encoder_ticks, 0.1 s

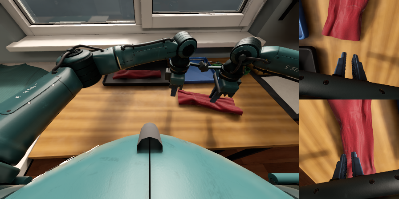R joints 87 63 -90 115 -92 89 -26, 408 -272 61, 0 -1 -100, 98 -20 0, 13. L joints 83 -5 -84 72 82 -94 -25, 443 -107 62, -1 -2 -100, -98 19 0, 15. Torso joints 311. Base. Head 0 52. Camera 105 0 432, 62 0 -78, 0 -100 0
3040,2764,1026,3359,997,3057,1749,13,2989,1994,1098,2872,2977,983,1768,15,311,0,0,2048,2048,2634

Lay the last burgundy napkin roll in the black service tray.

3038,2791,1028,3363,997,3056,1732,48,2980,1977,1110,2857,2975,1005,1760,50,311,0,0,2048,2048,2634
